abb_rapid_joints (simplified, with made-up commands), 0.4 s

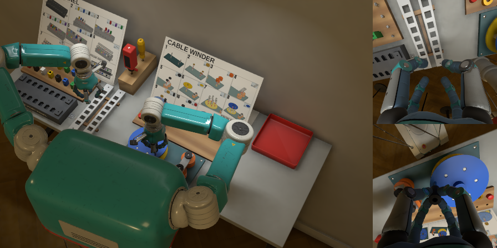R joints 77 21 -67 110 80 -99 85, 321 -3 137, -1 0 -100, 96 29 -1, 16, tips 0 -15 122, 15 0 122, 0 15 122, -14 0 122. L joints 93 78 -92 117 -79 75 -12, 406 304 185, -1 0 -100, 38 -92 0, 37, tips 0 25 123, 26 0 123, 0 -25 123, -26 0 123. Torso joints 449. Base. Camera -544 -460 1675, 53 21 -82, 37 -93 1
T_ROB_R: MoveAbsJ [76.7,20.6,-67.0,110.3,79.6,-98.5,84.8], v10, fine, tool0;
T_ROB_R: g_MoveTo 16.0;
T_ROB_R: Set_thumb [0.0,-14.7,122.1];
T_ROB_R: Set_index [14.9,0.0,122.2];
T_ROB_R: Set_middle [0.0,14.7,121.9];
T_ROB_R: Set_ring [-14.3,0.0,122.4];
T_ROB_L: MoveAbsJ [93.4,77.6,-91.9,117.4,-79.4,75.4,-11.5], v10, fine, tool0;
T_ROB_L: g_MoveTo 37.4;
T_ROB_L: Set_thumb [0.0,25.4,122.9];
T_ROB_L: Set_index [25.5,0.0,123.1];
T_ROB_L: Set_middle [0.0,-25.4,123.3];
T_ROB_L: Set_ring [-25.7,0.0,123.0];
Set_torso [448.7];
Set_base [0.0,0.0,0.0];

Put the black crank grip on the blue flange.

T_ROB_R: MoveAbsJ [76.2,20.5,-67.5,110.2,78.9,-98.2,84.7], v10, fine, tool0;
T_ROB_R: g_MoveTo 1.2;
T_ROB_R: Set_thumb [0.0,-5.8,117.8];
T_ROB_R: Set_index [1.6,0.0,114.8];
T_ROB_R: Set_middle [0.0,1.2,115.3];
T_ROB_R: Set_ring [0.3,0.0,115.0];
T_ROB_L: g_MoveTo 37.6;
T_ROB_L: Set_thumb [0.0,25.4,123.3];
T_ROB_L: Set_index [25.6,0.0,123.0];
T_ROB_L: Set_middle [0.0,-25.7,123.5];
T_ROB_L: Set_ring [-25.0,0.0,123.2];
